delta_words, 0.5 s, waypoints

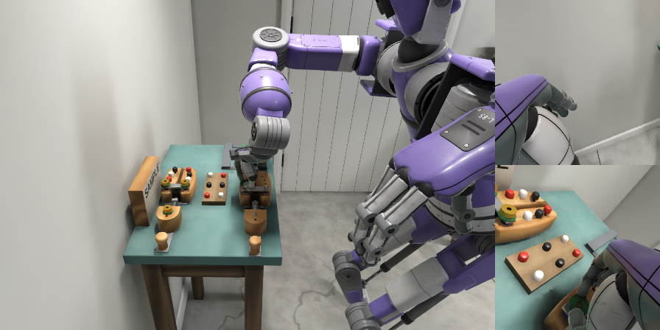R -5 511 735, 0 100 -1, -38 1 93, 9, tips 17 30 107, 18 63 107, 6 45 65, -10 42 58. L 172 241 266, 0 100 0, 99 0 17, 96, tips 15 12 123, 21 -106 124, 4 -106 125, -13 -107 122. Base. Camera 573, 0 52 85, 100 0 0

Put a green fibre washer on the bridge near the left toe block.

R down 5 tipnear 6 tipleft 5 close 9t500503498i500494498m500500500r500499501 L left 1 away 1 cw 1 B500500500
